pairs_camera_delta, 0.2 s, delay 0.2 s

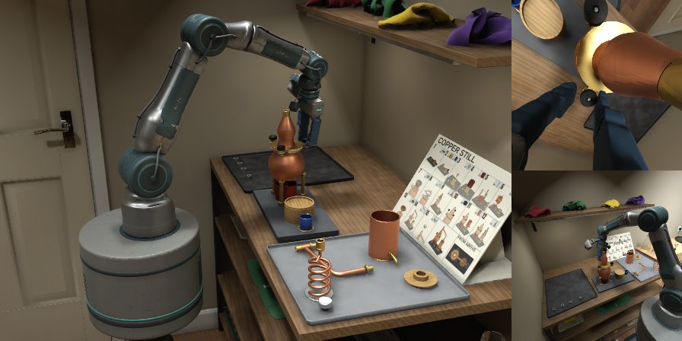R 156 -108 1939, -7 86 51, -50 -47 73, 34. Base. Camera 825, -2 -93 -36

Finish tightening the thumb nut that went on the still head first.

position x=+0 y=-8 z=-2 rotation rx=-0.1 ry=+0.0 rz=+0.1 | base forward=+0 left=+0 turn_left=+0.0
